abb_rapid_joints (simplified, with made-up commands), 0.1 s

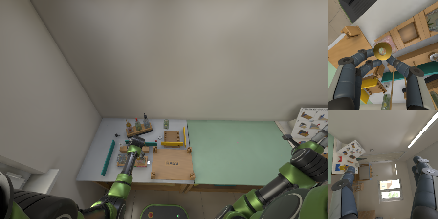R joints 53 0 141 1 -88 0, 393 -626 618, 61 -79 4, -2 3 100, 126, tips 0 -75 146, 12 74 147, -12 74 147. L joints -6 2 83 -26 -71 -114, 477 195 139, -12 -17 -98, 57 80 -21, 15, tips 0 15 143, 12 -25 146, -12 -9 143. Torso joints 836. Base. Camera 111 0 1079, 66 2 -75, 3 -100 0
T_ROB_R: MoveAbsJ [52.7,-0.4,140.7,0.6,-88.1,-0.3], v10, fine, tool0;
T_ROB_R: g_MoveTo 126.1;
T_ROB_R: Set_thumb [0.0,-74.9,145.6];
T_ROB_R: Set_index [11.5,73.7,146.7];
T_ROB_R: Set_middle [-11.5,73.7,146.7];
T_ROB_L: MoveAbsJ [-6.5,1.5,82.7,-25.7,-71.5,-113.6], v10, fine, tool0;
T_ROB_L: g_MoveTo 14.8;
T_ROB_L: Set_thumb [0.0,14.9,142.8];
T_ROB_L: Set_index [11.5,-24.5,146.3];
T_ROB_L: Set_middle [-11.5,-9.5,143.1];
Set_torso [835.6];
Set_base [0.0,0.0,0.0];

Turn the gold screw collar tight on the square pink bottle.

T_ROB_R: MoveAbsJ [52.7,-0.4,140.8,0.6,-88.2,-0.3], v10, fine, tool0;
T_ROB_R: Set_index [11.5,73.6,146.8];
T_ROB_R: Set_middle [-11.5,73.6,146.8];
T_ROB_L: MoveAbsJ [-6.3,1.3,82.7,-25.5,-71.2,-113.9], v20, fine, tool0;
T_ROB_L: g_MoveTo 0.0;
T_ROB_L: Set_thumb [0.0,5.8,139.8];
T_ROB_L: Set_index [11.5,-4.7,140.3];
T_ROB_L: Set_middle [-11.5,-7.0,142.3];
Set_base [0.0,0.1,0.0];
